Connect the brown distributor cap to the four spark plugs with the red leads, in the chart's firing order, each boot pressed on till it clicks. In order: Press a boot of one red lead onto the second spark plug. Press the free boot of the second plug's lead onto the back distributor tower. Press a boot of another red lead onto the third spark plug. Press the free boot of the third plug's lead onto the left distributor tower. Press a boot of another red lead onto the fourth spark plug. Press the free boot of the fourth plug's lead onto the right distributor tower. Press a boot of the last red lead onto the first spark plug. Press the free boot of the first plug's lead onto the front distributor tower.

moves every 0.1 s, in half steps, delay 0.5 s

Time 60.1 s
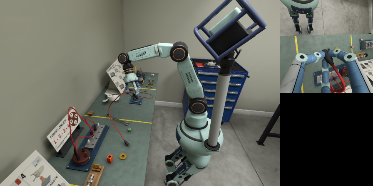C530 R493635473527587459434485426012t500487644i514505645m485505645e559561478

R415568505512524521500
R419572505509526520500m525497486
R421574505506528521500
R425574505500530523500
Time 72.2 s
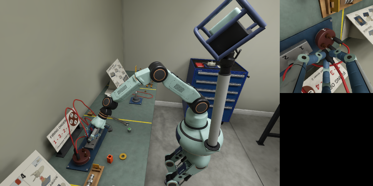C530 R425684422450574455436433461012t500490645i514508646m485508647e527587461

Rt500506497i487493493m514493493
hold
Rm514493493
hold
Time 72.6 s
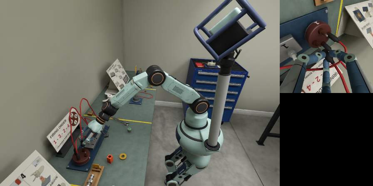C530 R417686417440566455447425461013t500489645i514508646m485508647e524591459

hold
R502502499504500494500
R504504499514500486500
R500506500516500486500
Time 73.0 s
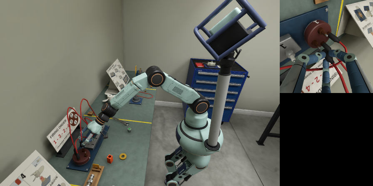C530 R417686417440566455447425461012t500489645i514506646m485507646e523592458

R499508503510500492500
R501514502
R500518500
R500522500
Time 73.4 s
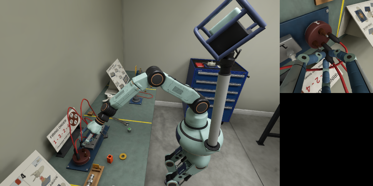C530 R417687417442569457445428459012t500489645i514506646m485507646e523592458

R500524500
R498526501
R497528499
R497532497t500507496i484493492m516492492
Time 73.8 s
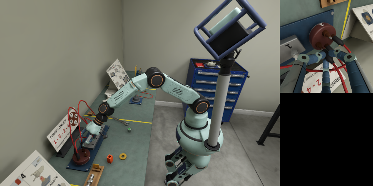C530 R417690417446574461441433454012t500489645i514506646m485507646e522594456

R496536495t500508496i482491490m518491490
R494536494t500508496i479489488m521489488
hold
Rt500500501i486495493m514495493
